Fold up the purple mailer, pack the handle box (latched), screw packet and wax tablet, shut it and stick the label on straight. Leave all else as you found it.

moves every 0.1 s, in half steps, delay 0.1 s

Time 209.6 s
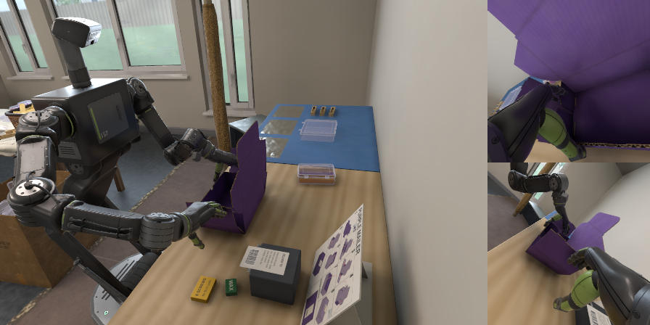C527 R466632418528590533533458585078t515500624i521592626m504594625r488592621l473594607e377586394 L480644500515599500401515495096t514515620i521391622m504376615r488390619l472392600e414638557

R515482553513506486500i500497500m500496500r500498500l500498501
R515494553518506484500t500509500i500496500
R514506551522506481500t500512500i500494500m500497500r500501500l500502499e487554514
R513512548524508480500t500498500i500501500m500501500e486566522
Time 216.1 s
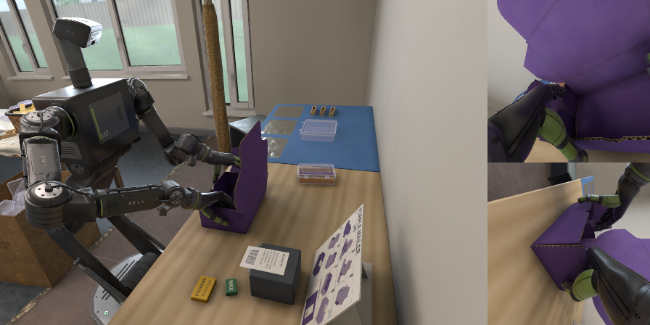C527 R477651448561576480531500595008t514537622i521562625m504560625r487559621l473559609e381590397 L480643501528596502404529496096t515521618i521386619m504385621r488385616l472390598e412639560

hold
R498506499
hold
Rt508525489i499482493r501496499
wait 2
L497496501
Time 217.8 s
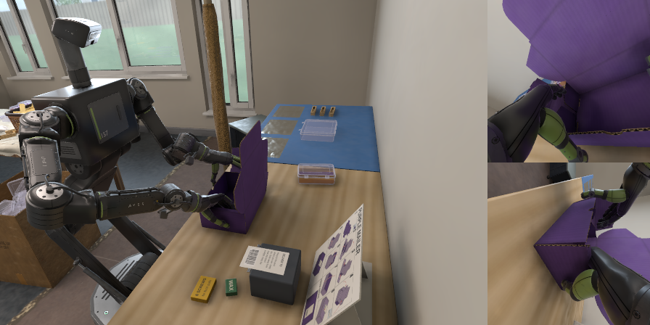C527 R477653448562576480532499595004t515537623i520556623m504556622r488557620l473559609e381592398 L478642502529596502404529496096t515521618i521386619m504385621r488385616l472389598e411640561

R499538497t502516494i500496499 L504502500500500500500
R499538497m501498499
R499538497t504515495
hold
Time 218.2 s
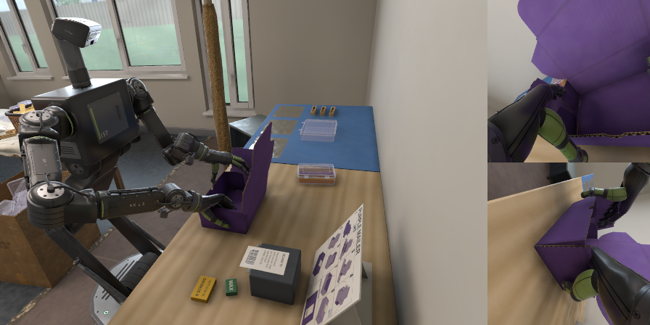C527 R477653448560577480533499594005t513537622i520556624m504557624r488557621l473559609e381592398 L478642502529596502404529496096t515521618i521386619m504385621r488385616l472389598e411640561

R499538497
Rm500499500
R500538496t504514495
hold
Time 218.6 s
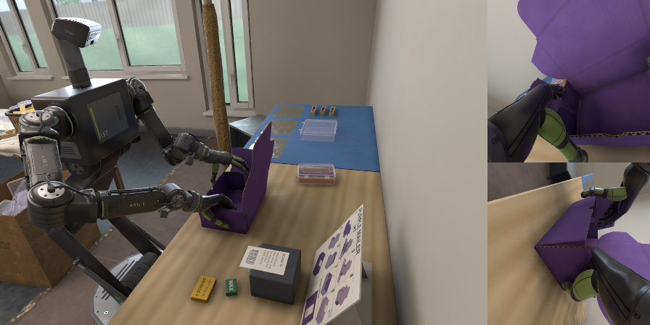C527 R477654448560577480533499594005t513537623i520556624m505557623r488557621l473559609e382592398 L478642502529596502404529496096t515521618i521386619m504385621r488385616l472389597e411640561

Ri500496498
hold
hold
R499540497
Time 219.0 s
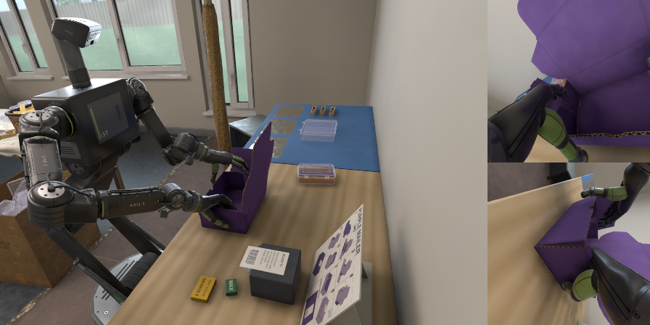C527 R477654448560578480533499594005t512537622i520556623m505557624r488557621l473559609e382592398 L478642502529596502404529496096t515521618i521386619m504385621r488385616l472389597e411640561

hold
hold
R502542496
hold
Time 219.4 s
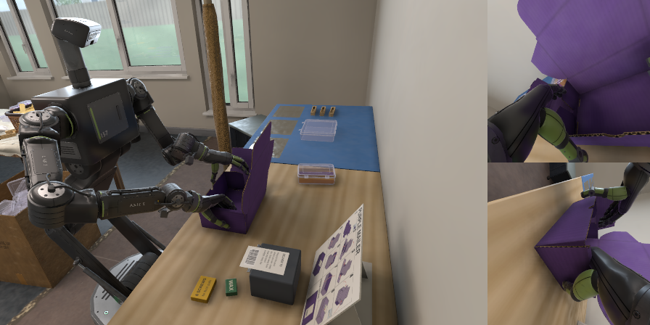C527 R477654448560578480533499594005t512537622i520556623m505557624r488557621l473559609e382592398 L478642502529596502404529496096t515521618i521386619m504385621r488385616l472389597e411640561

hold
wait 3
L519498498498500504500
L533496495496500509500
L529498494496500509500
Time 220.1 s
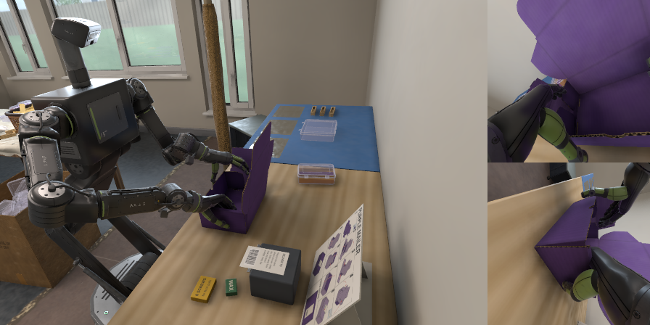C527 R477654448560578480533499594005t512537622i520556623m505557624r488557621l473559609e382592398 L479642502528596502404528495096t515521618i521386619m504385621r488385616l472389597e412639560

L520500494498500508500
L518500495
L515502496500500504500t501499501
L512508497498500508500
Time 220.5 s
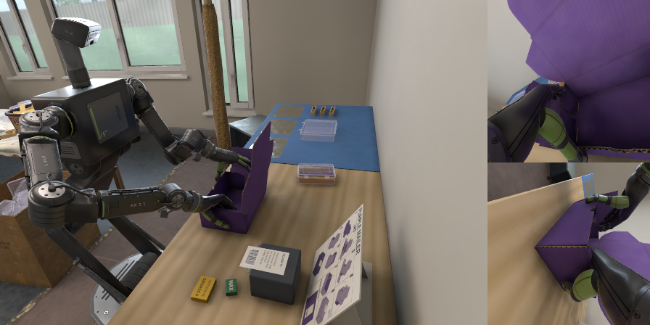C527 R477654448560578480533499594005t512536622i520556623m505557624r488557621l473559609e382592398 L483642500523597500403523495096t515521618i521386619m504385621r488385616l472389597e415637558

R500540496 L512512499499500511500
L510516498499500511500e513494501
R500542496 L509520500500500509500m501498501e514494508
Lt502498501
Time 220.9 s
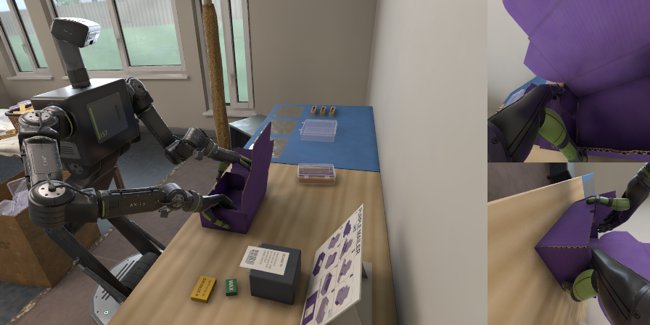C527 R477654448559578479533500594005t512536622i520556623m505557624r488557621l473559609e382592398 L483642500519598500402519495096t514522618i521386619m502386619r488385616l472389597e417636557

Lm502498501
R500544496 Lt502497501m503498501
hold
Lt503497501m504498502
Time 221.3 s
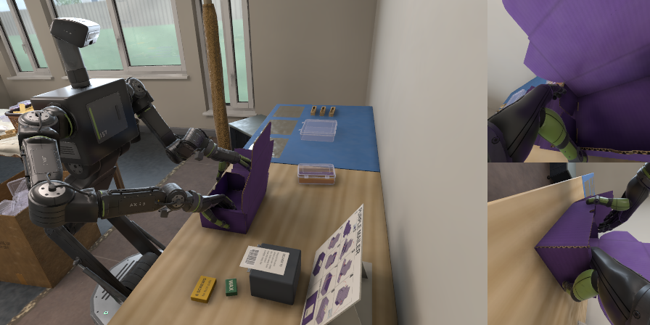C527 R477654448559578479533500594005t512536622i520556623m505557624r488557621l473559609e382592399 L484642500520598500402520495096t514522618i521386619m502386619r488385616l472389597e418636558

R500538496t504511496i500497499
R499514497t501504499i500499500
R498490499t500499500i500501500m500501500r500501500l500501500
R499486502 L504518502m502501502
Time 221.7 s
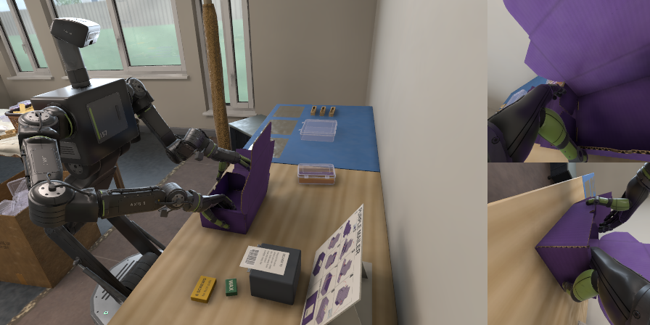C527 R476654448558578479533501594006t511535623i520556623m505557624r488557621l473559609e382592398 L484642500520598500402520495096t515520618i521386619m505382620r488385616l472389597e418636558

Lm501504503
R498494504 L496516505m500507503
Lm500509503
Rt500503499i500497499 Lt501500500m499511503
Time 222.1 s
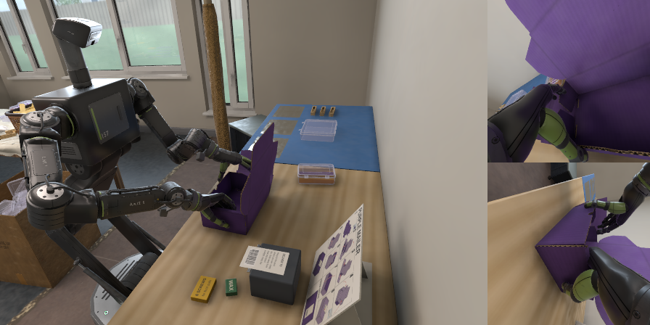C527 R477652448560577479532500595010t512534623i520559624m505558624r488558621l473560609e381592397 L485643500520598500402520495096t516520618i521386619m506378619r488385616l472389597e418636558

L498514504500500509500m499512504
Lm499513504
Rt500504499i500497499 Lm499513504
Lm499513504
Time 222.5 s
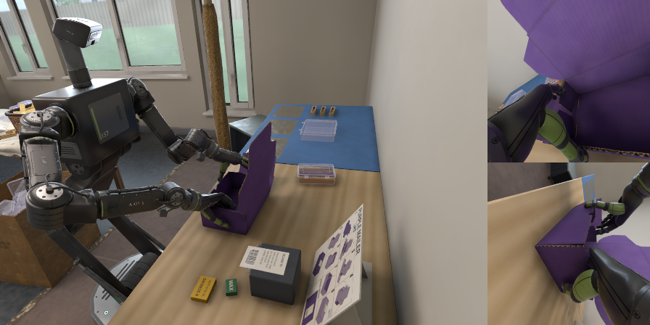C527 R477652448561577479532500595009t512534623i520558624m505558624r488558621l473560609e381592397 L485643500519598500402519495096t516521618i521386619m505380619r488385616l472389597e418636558

Ri500497499 Lm500508503
R498496504t500505499i500497499 Lm500496499
Ri500496499 Lm500493498
R496496505t500506498
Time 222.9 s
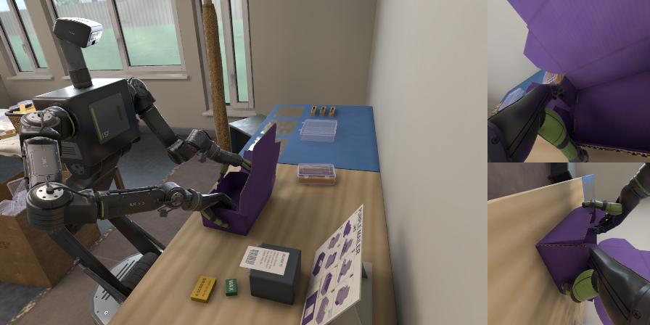C527 R477652448561577479532500595010t512533623i520558623m505558624r488558621l473560609e380592397 L485645500516599500401516496096t516520618i521386619m504391623r488384616l472389597e418636558

R495494506t500507498 Lt501500500
hold
Rt500508498 L499500502t502501500
hold
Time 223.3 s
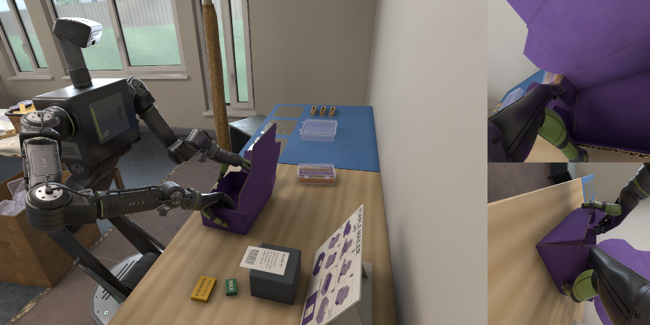C527 R476652448561577479532500595009t512533623i520556623m505558624r488558621l473560609e380592397 L484645500515599500401515496096t516520618i521386619m504385621r488384616l472389597e418636558

hold
Rt503502500i501504501m499502501r500498501l500499500 L491482505
Rt504511497i500499500m500499500 L485462509
Rt505522492i500492497m500496498 L483450514t500500501
R496498500t504530486i499484493m500492496 L485448519t498498501r500503502l500501501
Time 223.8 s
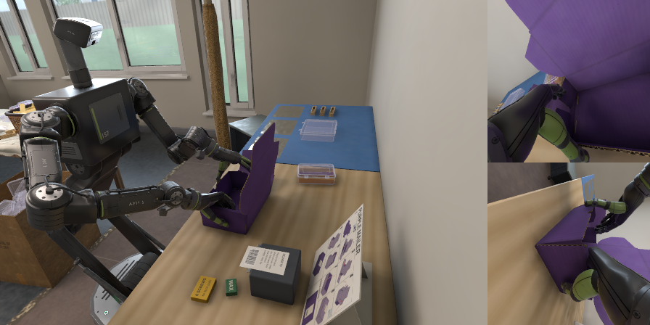C527 R476652448561577479532500595009t514535623i521559624m504559624r488557622l473559609e380592397 L483641501516599500401516496096t517521618i521386619m504385621r488384616l472389597e418636557

R490498502t503526487i499484493m500493497r501493497 L495466520501506503500t498492503i500504502m500503501
R484496501t503526487i499483493m500492497l500499500 L505486518499512506500t498495503i500504503m500505503r500504503l500503502
R481496502t503526488 L510494518501512507500t499497502i500504503r500503502l500503502e518490524
R481496502 L510496518501512507500t500492502i500504501m500502501r500505503l500504503e524488529
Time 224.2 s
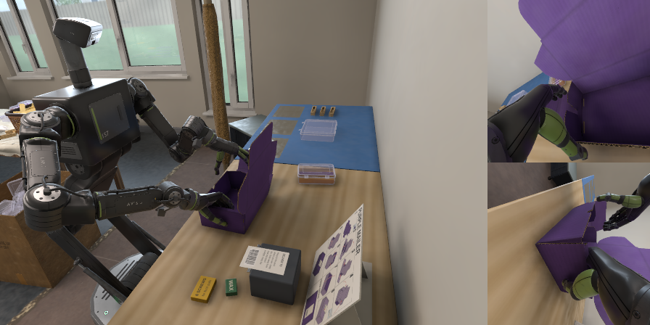C527 R475652448561577479532500595003t514539622i519557624m504557624r488556622l473558609e379592396 L482634504514599499401514500096t515516621i521388621m504388622r488387618l472390599e420635558

R481496502i501484493m501494497l500499500 L510496518501514507500t500497501i500504502m500503502e522488530
R481496502 L510496518499514506500t500491503i500505502m500502501r500505502l500504503e518490528
R481496502t502525489i501485494m501494498r500495498 L510494518499512506500t500502500i500502502m500504502e516490523
R481496502 L510496518499512506500t500499501i500505502m500505501r500505500l500504502
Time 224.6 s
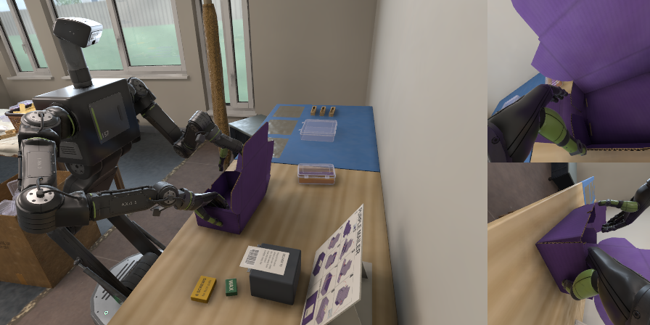C527 R471651448561577479532500595003t514539623i520557624m504557624r488556621l473557609e376592395 L484633508508600499401508510096t515511623i521393623m504392624r488393621l472395602e425632565

R488496501t501524489 L509496515500514504500t500500501m500505500
Rt501523490i500485494 L510496518502514505500i500505501m500505500r500504500l500501501
Rt500521490i500486494m500495497 L510496518501512507500t500497501i500504500m500505500r500503500l500499500
Rt500520491i500487494 L509496515499512506500t500494501i500501500m500502500l500501501
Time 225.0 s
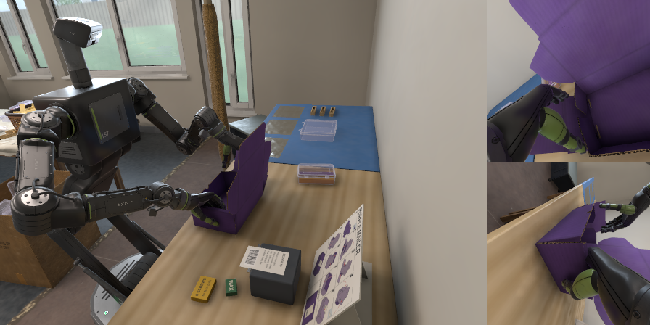C527 R468651448561577479532500595003t514538623i521557624m504557624r487556622l473557609e374592394 L486633511504600500402504520096t515509624i521398626m504397625r488398622l472399604e427630568

Rt499519492i499488495m500496498 L504496511t500486502i500503501m500503500l500503501
Lt500498500i500501500m500501500
Rt500521491i499487494 L499498502500500500500t500498500i500504500m500502500
Lt500506499i500499499m499500500l501502501
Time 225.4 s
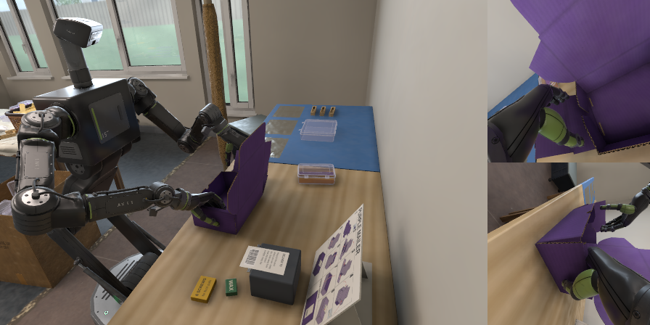C527 R469651448561577479532500595004t514538623i521557624m504557624r487556622l473557609e374592394 L487632513501600499403501526083t515500625i521402626m504401625r488400622l472401605e428630570

Lm499500500
Rt499522490i498486494m500495498 Lm500499500
hold
R497498501 Ll500499500
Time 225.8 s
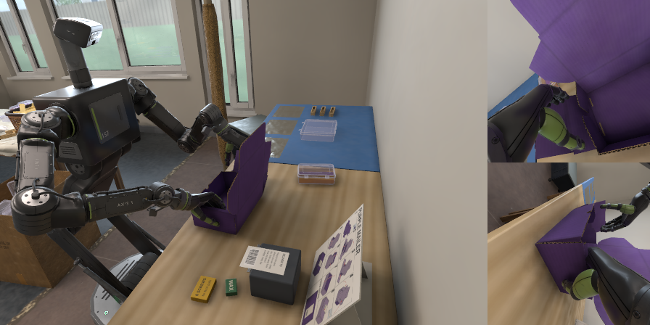C527 R469651448561577479532500595004t514538623i521557624m504557624r487556622l473557609e374592394 L487633513501600500403501526089t515505625i521401625m503401625r488400622l473403606e428630570

hold
Ri501485494 Ll499498499
L497498501
Rt499522490
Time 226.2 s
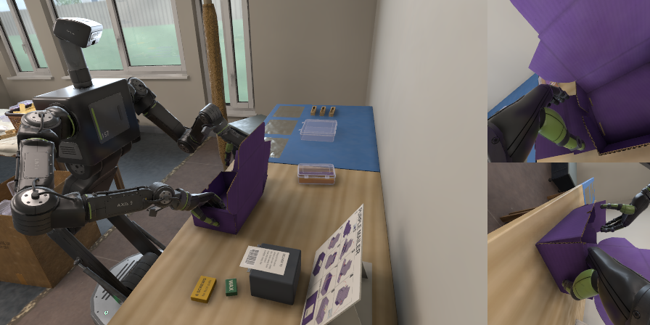C527 R468651448561577479532500595004t513538623i520557624m504557624r487556622l473557609e374592394 L487633513501600500403501526090t515505625i521401625m504401625r488400622l473402606e428630570

R499498502501502498500 L507504499500506500500
R499498502500506500500 L527512495500516500500
R497498503500510500500t498521491i498486494 L529528494500516500500
R498496504499510497500 L516550499500508500500
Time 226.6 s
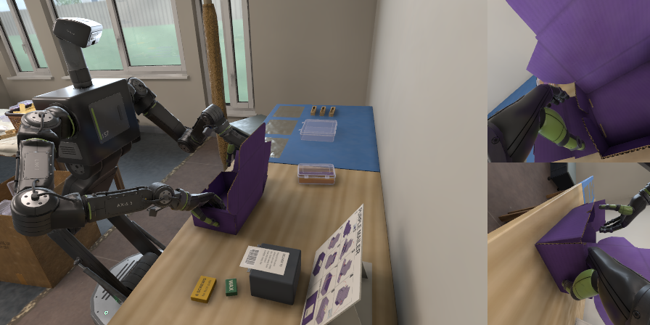C527 R468652448560577478534500594004t514538623i522557624m504557624r487556622l473557609e373593394 L490634512501600500405501531090t515505624i521401625m504401625r488400622l473404606e429629571

R498496504498508499500 L498548495
R499496502500504500500t498520491i499487494m501496498 L490520484
L486502474
Rt498520492i500488495 L485498471
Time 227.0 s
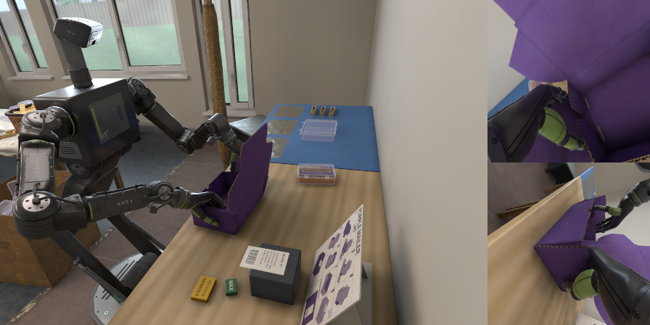C527 R468651448559576475539500592004t513538623i520556624m504557624r487556622l472557609e373596395 L491642510500600500406500535090t515505624i521401625m504401625r488400622l473404606e427631571

Rt499521491i500488495 L489498477
Rt499522490 L493498490
L498480499i501500500
L500448504
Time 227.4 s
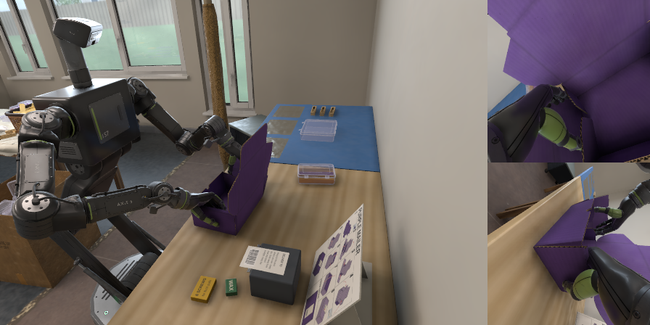C527 R468651448559576475539500592004t512537623i520556624m505557624r487556622l472557609e373596395 L489642505501600500406501534090t515506624i521401625m504401625r488400622l473404606e426631568

Rt499523490i500487494 L496438505499498497500t501503499i501498500m500498500r500498500l500495498
Rl500498499 L488458503499492497500t500503500i500497500
L480482500499486497500t500505499i500495499m500495500r500495500l499494497
L477494498500486496500e497502503
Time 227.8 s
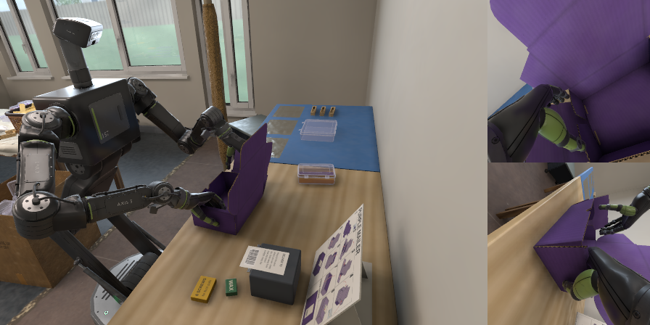C527 R468651448559576475539500592004t512537623i521556624m505557624r487556622l472557609e373596395 L488633506502600499405502532094t515508624i522399625m504399625r488399622l473401605e429629566

Rl501499500 L477500498500486496500t500504499i500495499m500495500r500495499l499495497e498500508
L478502499500486496500e499502506
L477502498498486495500t500505498i500496498m500495498r500495498l501496498e495506502
L475502497498486495500
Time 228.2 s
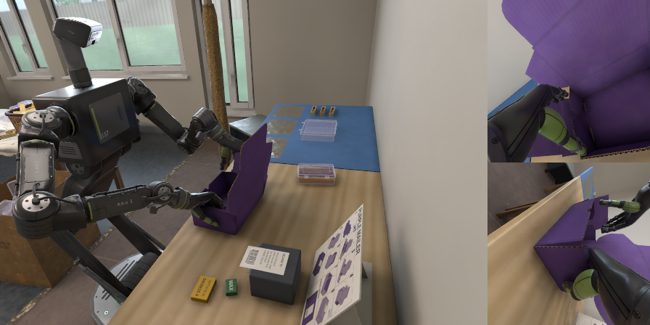C527 R468651448559576475539500592004t512537623i521556624m505557624r487556622l473557609e373596395 L484632505505600499402505521096t515513623i521393624m504394625r488393621l472398604e429629566

L475502497500486496500t500505497i500495497m500494497r500495497l500495497
L475502497500486496500m500496498l499495497e495504496
L477502498499486497500t500507496i500494497m500495497r500495497l500494496e498502499
L477502498499486497500t500505498l500495496
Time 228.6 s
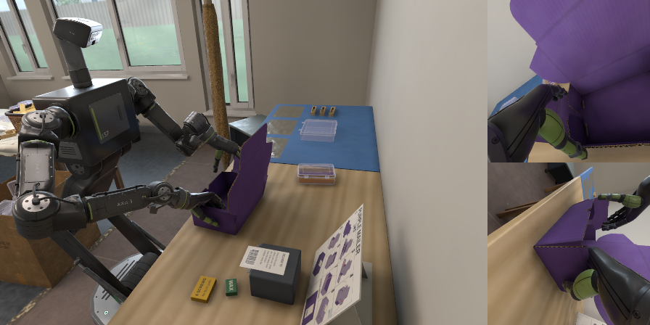C527 R468651448559576475539500592004t512537623i521556624m505557624r487556622l473557609e373596395 L479633504509600499401509510096t515517620i522389621m504388622r488388618l472393600e426631566

L480502500499488497500t500503498l500496497
hold
hold
hold
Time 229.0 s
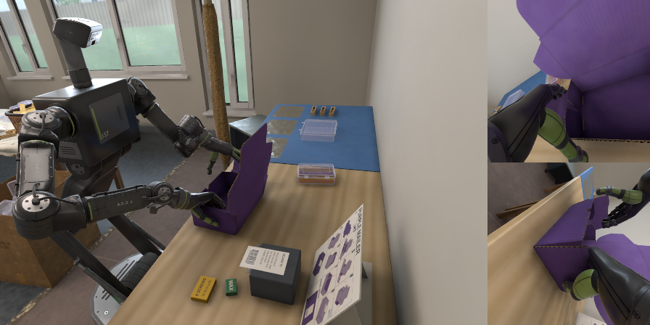C527 R468651448559576475539500592004t512537623i521556624m505557624r487556622l473557609e373596395 L475634503511599499401511502096t515522618i522385619m504385620r488385616l472388597e425632565

R499512502t498519492i499488495m500497499
R501536503t498518493i499489495
R502544501t498516493m500498499
R498542499t507519493i499495498m500497499r501497499 L500500500
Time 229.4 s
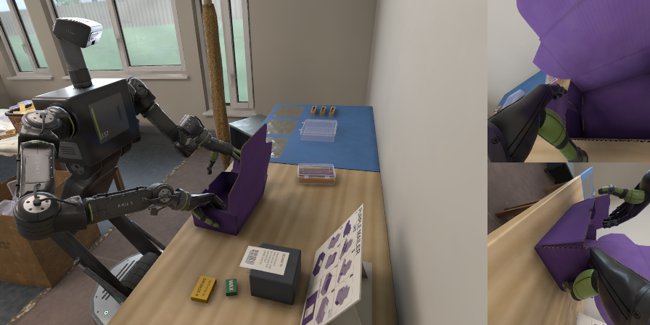C527 R469653448560576475539499592004t510537623i521555623m505556624r487556621l473556609e373597396 L475634503511599499401511502096t515522618i522385619m504385620r488385616l472387596e425632564

R497538497t508519494m500498499 L503502499500500500500
R497536497497500501500t508519494
Rt508518494i500496499r500498499 L504500500
hold
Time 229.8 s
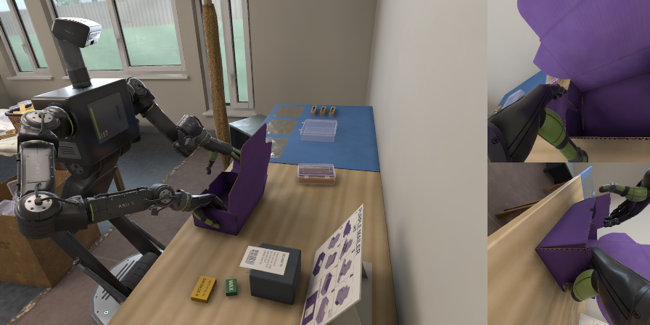C527 R469654449559577475540499592004t509536623i520555623m505556624r488555621l473556609e373597396 L475634503511599499401511502096t515522618i522385619m504385620r488385616l472387596e425632564

hold
hold
L502502505501496498500t500497501i499503501m500501500r500502502l500503502
L501504507500494496500t500490504i499507503m500503501r500505503l500505504
L500506509500492496500t500496503i500505503m500505503l500504503
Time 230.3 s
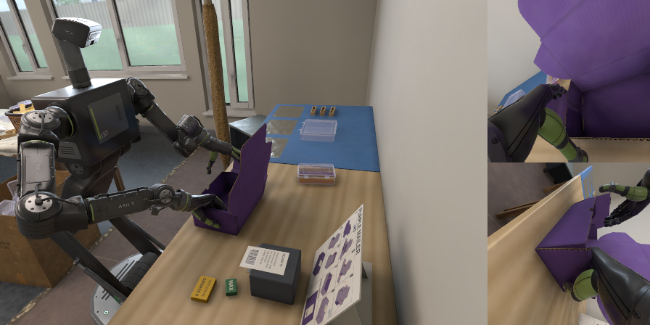C527 R469654449559577475540499592005t509535623i520555623m505556624r487555621l473556609e374597396 L475634504512599499401512501096t515521618i521386619m504385620r488385617l472388597e425632564

L502506510500492496500t500498502i500504503m500504503r500505503l500504503
L502506510500492496500t500500501i500503502m500504503r500504502l500504502
L500506509502492496500t500496502i500506502m500504502r500504502l500504503
L500504509502492496500m500505502r500504501
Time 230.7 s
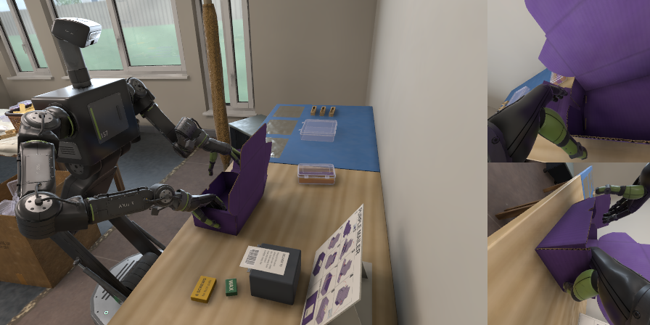C527 R469654449559577475540499592005t509535623i520555623m505556624r487555621l473556609e374597396 L475635506516599500401516495096t515516621i521391623m504390623r488391620l472394601e423633566

L502504510500492496500t500496502i500503501m500505501r500504501
L502506510500492496500t500496502i500502501m500504501r500504500l500502501
L500506509499492497500i500505501m500506500r500505500l500502501
L500506509499492497500t500496501m500505500r500504500
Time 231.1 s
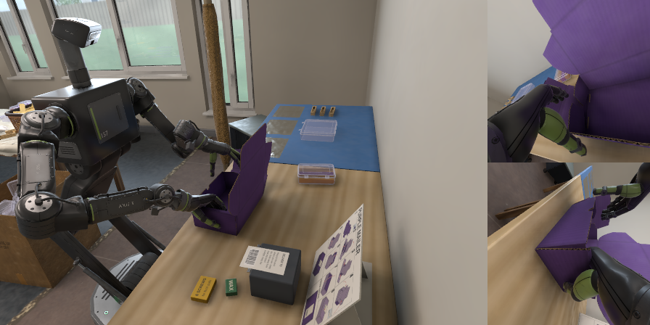C527 R469654449559577475540499592005t509535623i520555623m505556624r487555621l473556609e374597396 L474636508519598501402519489096t515512623i521396625m504396625r488396622l472397603e422634567

L502506510502492496500t500493501i500506500m500505500r499505500l500504502
L502506510502492496500t500493501i500502500m500501500l500505503
L502506510500492496500t500485502i500507501m500504500r500506500l500506503
L502504510500494496500t500496500i500503500m500505500r500504500l500501500
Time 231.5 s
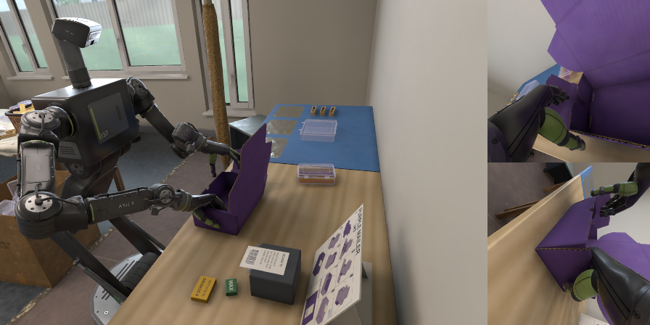C527 R469654449559577475540499592005t509535623i520555623m505556624r487555621l473556609e374597396 L474637510522598503404522483087t515504625i521403625m504401625r487402622l472401605e421635567

L500504509502494496500t500497500i500503500m500502500r500505500l500504502
L500506509502492496500t500488500i500508500m500504500
L501508507499492497500t500499499i500504500m500505500r500505500l501506503
L504512506497492512500t500500499i500503500l501503501
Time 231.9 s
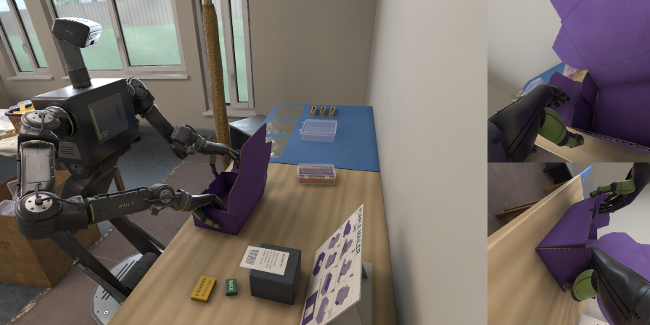C527 R469654449559577475540499592005t509535623i520555623m505556624r487555621l473556609e374597396 L474638512525597504406525478074t515496625i521409626m504405625r487408621l472405607e419636568

L505514503495494524500t500502499i500502500m500505500r500504500l500504501
L506516501493494530500i500501500m500501500r500503500
L504516500493494530500t501488500i500506500m500503500l500502501
L500510487497494516500t500495500i500501500
